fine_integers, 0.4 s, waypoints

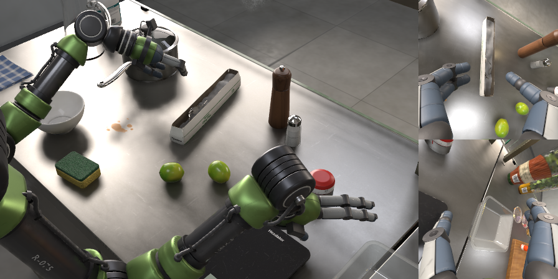R 587 -429 150, 70 -31 -65, 36 -63 69, 126, tips 0 -75 146, 12 74 147, -12 74 147. L 697 145 167, 64 -8 -77, 20 -94 26, 59, tips 0 39 137, 12 -37 138, -12 -38 138. Camera -15 -760 916, 51 56 -65, 72 -69 -3
58708,-42922,15031,22668,8386,8082,12610,0,-7485,14559,1152,7366,14673,-1152,7366,14673,69733,14475,16721,27601,4227,9764,5919,0,3868,13732,1151,-3721,13808,-1152,-3802,13795

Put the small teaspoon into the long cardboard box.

done
